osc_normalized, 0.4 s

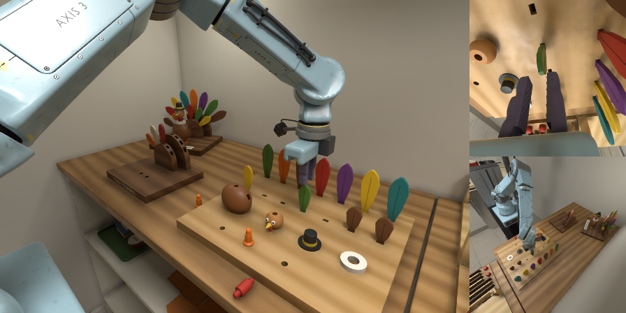R 623 -77 112, 0 -1 -100, 100 0 0, 19. Base. Camera 144 -291 363, 69 62 -38, 66 -75 -1

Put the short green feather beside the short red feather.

[-0.002, 0.002, -0.100, 0.000, 0.000, -0.013, 0.47, 0.000, 0.000, 0.000]
